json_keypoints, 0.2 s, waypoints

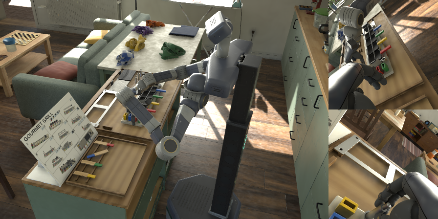R 560 60 98, 10 4 -99, 98 16 10, 4, tips 15 38 124, 24 59 126, 6 55 125, -10 43 56, -22 42 51. L 362 309 231, -1 0 -100, -26 97 0, 66, tips 15 -6 125, 24 -88 126, 6 -87 125, -10 -40 66, -21 -39 59. Base. Camera -255 1375 1154, 32 -75 -58, -91 -41 3
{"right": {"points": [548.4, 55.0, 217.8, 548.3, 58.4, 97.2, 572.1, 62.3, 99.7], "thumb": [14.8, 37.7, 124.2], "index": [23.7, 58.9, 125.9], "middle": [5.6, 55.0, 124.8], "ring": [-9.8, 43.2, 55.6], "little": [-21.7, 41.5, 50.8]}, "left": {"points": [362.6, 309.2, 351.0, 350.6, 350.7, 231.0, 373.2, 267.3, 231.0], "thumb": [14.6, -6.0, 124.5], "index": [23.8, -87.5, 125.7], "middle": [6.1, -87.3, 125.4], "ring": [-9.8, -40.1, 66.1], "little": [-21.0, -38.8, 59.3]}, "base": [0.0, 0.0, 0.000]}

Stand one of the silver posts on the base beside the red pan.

{"right": {"points": [548.5, 55.0, 216.3, 550.2, 58.5, 96.0, 569.8, 61.7, 98.0], "thumb": [14.9, 38.7, 123.8], "index": [23.7, 57.9, 125.4], "ring": [-9.9, 43.5, 55.4], "little": [-21.4, 41.5, 50.8]}, "left": {"points": [362.6, 309.1, 351.2, 350.7, 350.5, 231.2, 373.6, 267.3, 231.3], "thumb": [14.8, -5.2, 124.5], "index": [23.7, -87.7, 125.7], "middle": [6.0, -86.8, 125.3], "ring": [-9.9, -40.4, 65.7], "little": [-20.8, -38.8, 59.3]}, "base": [-0.5, 0.0, 0.000]}
